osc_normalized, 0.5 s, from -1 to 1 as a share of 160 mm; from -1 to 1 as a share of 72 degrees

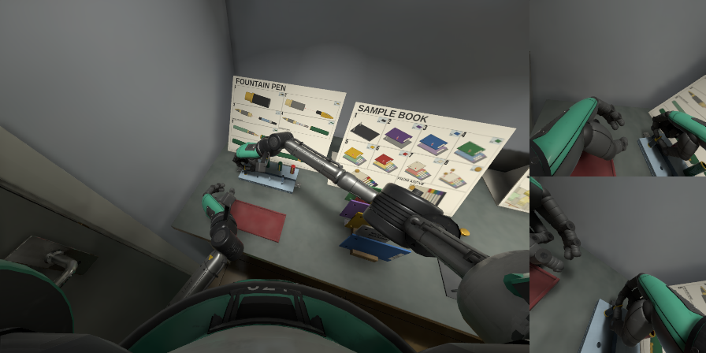R 534 87 43, 7 13 -99, 37 92 15, 0, tips 18 37 105, 19 54 107, 7 45 63, -10 43 56, -22 42 51. L 415 135 75, 83 -25 -49, -29 -96 0, 20, tips 15 -30 124, 24 -64 126, 6 -65 125, -10 -40 66, -21 -39 60. Base. Head 1 50. Camera 96 1 573, 60 1 -80, 2 -100 0

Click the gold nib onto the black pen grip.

[-0.001, -0.001, 0.060, 0.000, 0.000, 0.000, 1.00, 0.000, 0.000, 0.000, 0.000, 0.000, 0.000, 0.000, 0.000, 0.000, 0.000, 0.000, 0.000, 0.000, 0.000, 0.000, 0.000, 0.000, 0.000, 0.000, 0.000, 0.000, 0.58, 0.000, 0.000, 0.000, 0.000, 0.000, 0.000, 0.000, 0.000, 0.000, 0.000, 0.000, 0.000, 0.000, 0.000, 0.000, 0.000, 0.000, 0.000, 0.000, 0.000]
